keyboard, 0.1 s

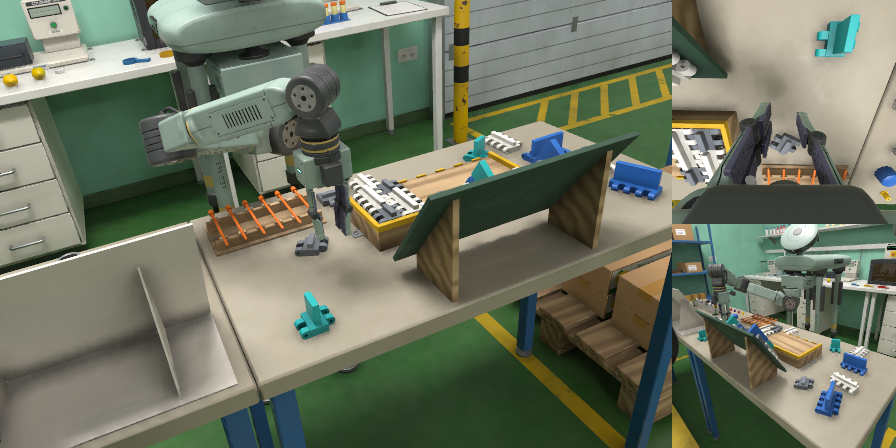R -61 504 851, 0 100 1, -91 1 -41, 32. Base. Camera 1462, -5 51 86, 99 10 0

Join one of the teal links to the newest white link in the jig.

> a7 f2 s22
